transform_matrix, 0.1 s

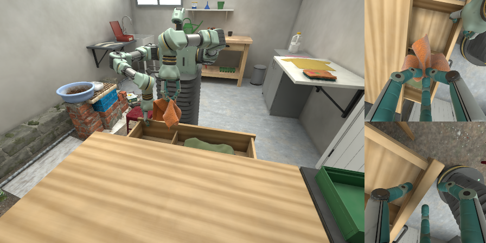R 544 -46 797, 0 0 -100, -100 0 0, 60, tips 0 -38 146, 33 19 147, -33 19 147. L 642 108 1012, 18 -1 -98, -73 -67 -13, 6, tips 0 8 144, 7 -9 145, -13 -5 146. Base. Camera 1297 332 1358, -80 -19 -57, -24 97 1
right matrix: 0.003 -1.000 -0.001 0.544 -1.000 -0.003 -0.004 -0.046 0.004 0.001 -1.000 0.797; gripper: 0.060; thumb: 0.000 -0.038 0.146; index: 0.033 0.019 0.147; middle: -0.033 0.019 0.147
left matrix: 0.660 -0.730 0.181 0.642 -0.741 -0.672 -0.007 0.108 0.127 -0.130 -0.983 1.012; gripper: 0.006; thumb: 0.000 0.008 0.144; index: 0.007 -0.009 0.145; middle: -0.013 -0.005 0.146
base: 0.000 0.000 0.000

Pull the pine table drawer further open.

right matrix: 0.004 -1.000 0.006 0.532 -1.000 -0.004 0.004 -0.046 -0.004 -0.006 -1.000 0.797; index: 0.032 0.019 0.147; middle: -0.032 0.019 0.147
left matrix: 0.615 -0.764 0.193 0.642 -0.778 -0.628 -0.008 0.107 0.127 -0.145 -0.981 1.010; gripper: 0.033; thumb: 0.000 -0.019 0.125; index: -0.024 0.014 0.114; middle: 0.023 0.013 0.114
